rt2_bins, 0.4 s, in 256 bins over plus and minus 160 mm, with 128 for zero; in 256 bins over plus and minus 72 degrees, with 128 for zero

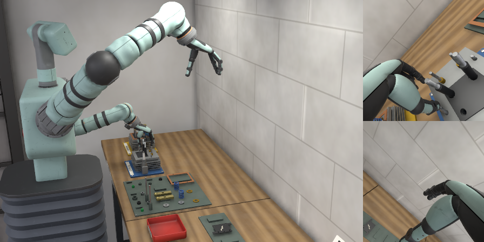R 484 -284 1465, 0 0 -100, 100 0 0, 81, tips 13 -10 103, 18 89 104, 3 90 105. L 395 417 980, 0 0 -100, -100 -8 0, 27, tips 13 -12 105, 13 -66 105, 5 -37 62. Base. Camera 85 -1640 1756, 22 93 -30, 97 -24 -3

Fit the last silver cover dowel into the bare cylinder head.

0 127 127 128 128 128 128 0 128 128 128 128 128 128 128 128 128 126 128 122 128 128 128 170 128 128 128 128 128 128 128 128 128 128 128 128
